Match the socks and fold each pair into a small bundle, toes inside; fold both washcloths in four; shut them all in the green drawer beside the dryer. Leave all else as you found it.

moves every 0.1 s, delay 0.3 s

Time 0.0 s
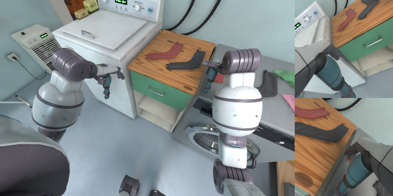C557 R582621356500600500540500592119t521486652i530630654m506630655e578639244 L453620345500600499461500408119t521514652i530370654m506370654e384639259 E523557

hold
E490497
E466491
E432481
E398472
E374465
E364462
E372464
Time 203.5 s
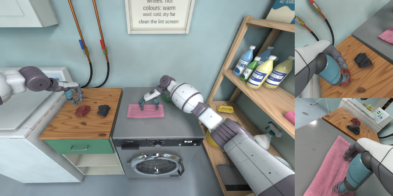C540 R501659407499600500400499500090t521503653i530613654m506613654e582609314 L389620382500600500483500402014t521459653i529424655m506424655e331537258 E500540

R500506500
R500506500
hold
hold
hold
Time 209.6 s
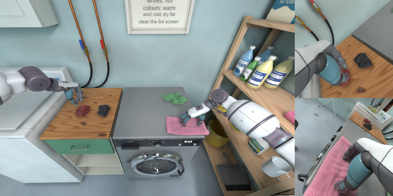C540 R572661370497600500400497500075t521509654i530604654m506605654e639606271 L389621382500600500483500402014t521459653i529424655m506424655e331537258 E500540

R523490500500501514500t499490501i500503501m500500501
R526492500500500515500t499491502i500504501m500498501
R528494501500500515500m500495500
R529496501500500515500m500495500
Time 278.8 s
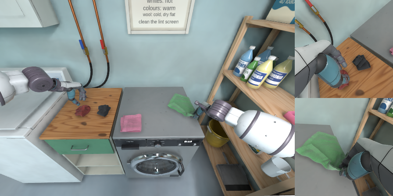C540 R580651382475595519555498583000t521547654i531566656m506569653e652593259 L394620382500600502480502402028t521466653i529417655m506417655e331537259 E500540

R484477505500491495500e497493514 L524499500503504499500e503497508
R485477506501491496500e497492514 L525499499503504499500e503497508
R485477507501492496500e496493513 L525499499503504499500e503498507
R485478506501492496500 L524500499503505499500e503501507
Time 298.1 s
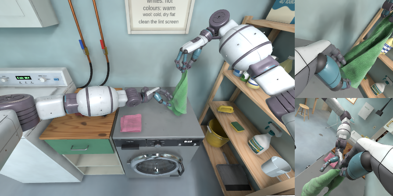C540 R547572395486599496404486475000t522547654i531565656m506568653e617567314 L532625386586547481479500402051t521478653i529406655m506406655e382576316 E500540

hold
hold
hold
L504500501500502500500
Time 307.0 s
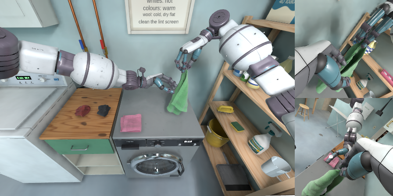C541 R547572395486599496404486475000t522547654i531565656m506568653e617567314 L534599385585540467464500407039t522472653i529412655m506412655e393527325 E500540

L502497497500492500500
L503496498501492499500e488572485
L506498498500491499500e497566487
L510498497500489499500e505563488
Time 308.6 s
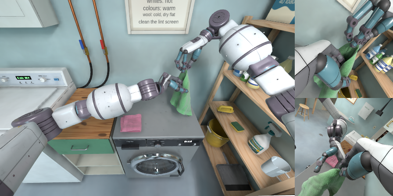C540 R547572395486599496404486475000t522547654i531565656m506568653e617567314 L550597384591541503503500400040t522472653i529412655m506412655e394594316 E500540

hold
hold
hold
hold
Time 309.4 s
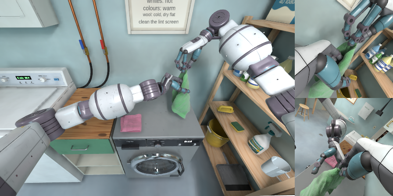C540 R547572395486599496404486475000t522547654i531565656m506568653e617567314 L551597383591541503503500400040t522472653i529412655m506412655e396595316 E500540

hold
hold
hold
hold
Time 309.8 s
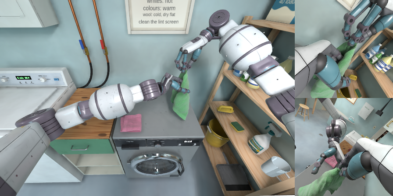C540 R547572395486599496404486475000t522547654i531565656m506568653e617567314 L551597383591541503503500400040t522472653i529412655m506412655e396595316 E500540

hold
hold
hold
hold
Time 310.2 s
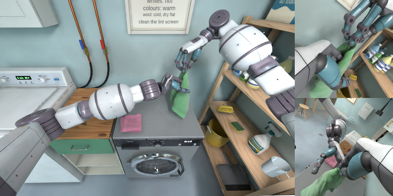C540 R547572395486599496404486475000t522547654i531565656m506568653e617567314 L551597383591541503503500400040t522472653i529412655m506412655e396595316 E500540

hold
hold
hold
hold
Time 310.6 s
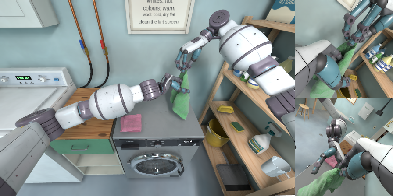C540 R547572395486599496404486475000t522547654i531565656m506568653e617567314 L551597383591541503503500400040t522472653i529412655m506412655e396595316 E500540

hold
hold
hold
hold
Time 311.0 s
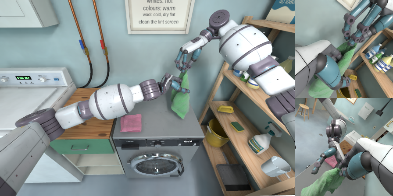C540 R547572395486599496404486475000t522547654i531565656m506568653e617567314 L551597383591541503503500400040t522472653i529412655m506412655e396595316 E500540

hold
hold
hold
hold
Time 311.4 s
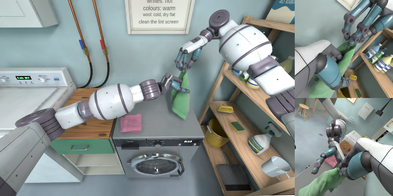C540 R547572395486599496404486475000t522547654i531565656m506568653e617567314 L551597383591541503503500400040t522472653i529412655m506412655e396595316 E500540

hold
hold
hold
hold
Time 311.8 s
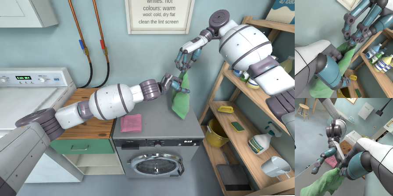C540 R547572395486599496404486475000t522547654i531565656m506568653e617567314 L551597383591541503503500400040t522472653i529412655m506412655e396595316 E500540

hold
hold
hold
L499501498500501500500
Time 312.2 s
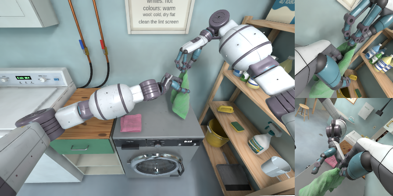C540 R547572395486599496404486475000t522547654i531565656m506568653e617567314 L551597383591541503503500400040t522472653i529412655m506412655e396595316 E500540

L498501495500503500500
L497502492500506500500
L496502490500508500500e487484501
L494504490500509500500e485480501
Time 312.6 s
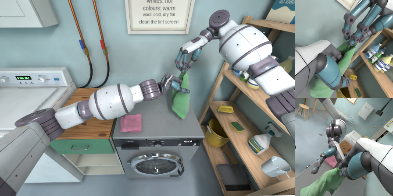C540 R547572395486599496404486475000t522547654i531565656m506568653e617567314 L551598383591541502502500400040t522472653i529412655m506412655e396595316 E500540

L493503491500509500500e485478502
L492503492500509500500e485476502
L492503492500509500500
L492502494500507500500
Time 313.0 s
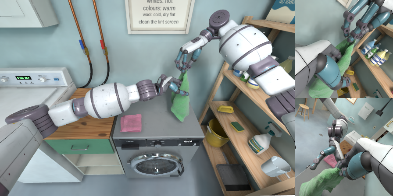C540 R547572395486599496404486475000t522547654i531565656m506568653e617567314 L549599379591541492492500400040t522472653i529412655m506412655e391590316 E500540

L494502496500506500500
L496501498
L498500500
hold
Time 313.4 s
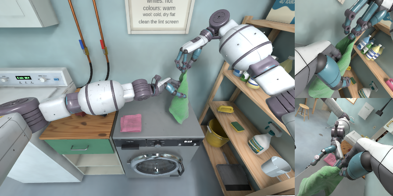C540 R547572395486599497404486475000t522547654i531565656m506568653e617567314 L546600375590541483481500402040t522472653i529412655m506412655e386581317 E500540

hold
hold
hold
hold
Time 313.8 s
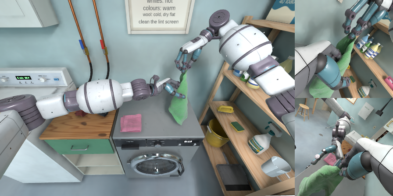C540 R547572395486599496404486475000t522547654i531565656m506568653e617567314 L546600375589541481479500402040t522472653i529412655m506412655e385578317 E500540

hold
hold
hold
hold
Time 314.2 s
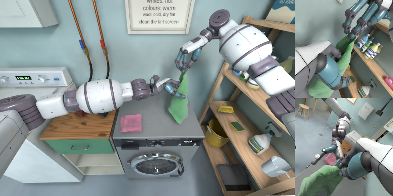C540 R547572395486599496404486475000t522547654i531565656m506568653e617567314 L546600375589541481479500402040t522472653i529412655m506412655e385578317 E500540

hold
hold
hold
hold
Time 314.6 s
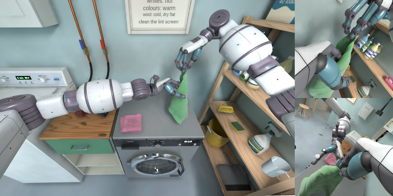C540 R547572395486599496404486475000t522547654i531565656m506568653e617567314 L546600375589541481479500402040t522472653i529412655m506412655e385578317 E500540

hold
hold
hold
hold
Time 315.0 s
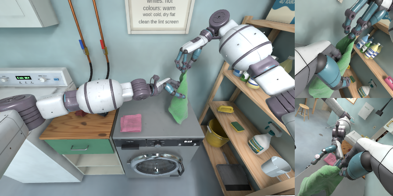C540 R547572395486599496404486475000t522547654i531565656m506568653e617567314 L546600375589541481479500402040t522472653i529412655m506412655e385578317 E500540

hold
hold
hold
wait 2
L500503500
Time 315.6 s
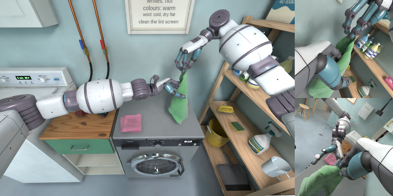C540 R547572395486599496404486475000t522547654i531565656m506568653e617567314 L546600375589541481479500402040t522472653i529412655m506412655e385578317 E500540

L499506500
L498511500500501500500
L498513501500502500500
L497515501
L497517501500502500500
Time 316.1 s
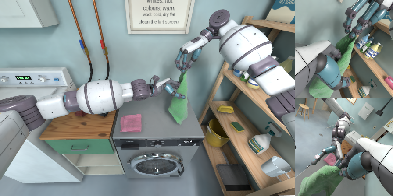C540 R547572395486599496404486475000t522547654i531565656m506568653e617567314 L546601375589541481479500402040t522472653i529412655m506412655e385578317 E500540

L497519501
L497518502500502501500
L497519500500503501500
L496517501500503501500
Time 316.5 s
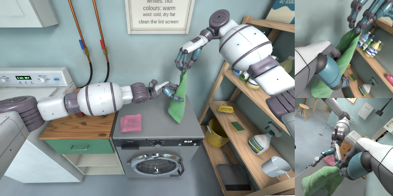C540 R547572395486599496404486475000t522547654i531565656m506568653e617567314 L544607375589541479477500403040t522472653i529412655m506412655e384579317 E500540

L496518501500503501500
L496517501500502502500
L496517500500502502500
L497515500500502501500
